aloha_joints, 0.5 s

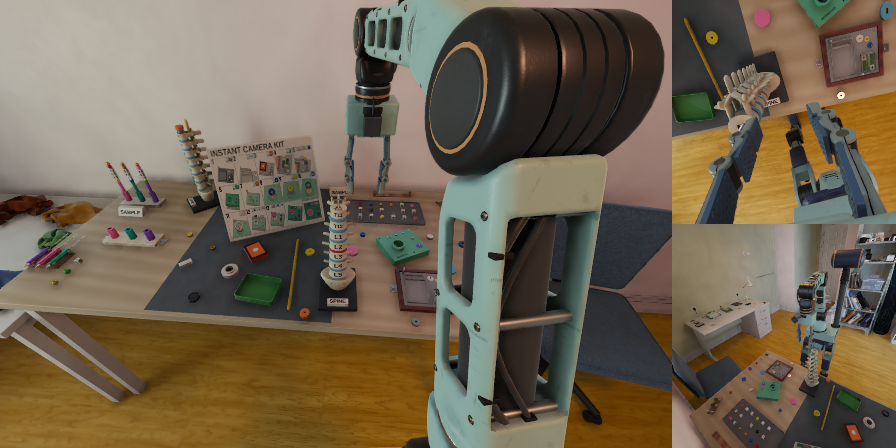R joints -5 20 2 74 -1 87 10, 530 54 393, 0 -1 -100, -6 -100 1, 55. Torso joints 441. Base. Camera 5 133 703, 77 -2 -63, -2 -100 0
[-0.088, 0.341, 0.032, 1.285, -0.019, 1.517, 0.178, 0.40, 0.441, 0.000, 0.000, 0.000]

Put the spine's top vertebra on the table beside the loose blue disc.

[-0.182, 0.361, 0.068, 1.311, -0.022, 1.480, 0.298, 0.40, 0.441, 0.000, 0.000, 0.000]
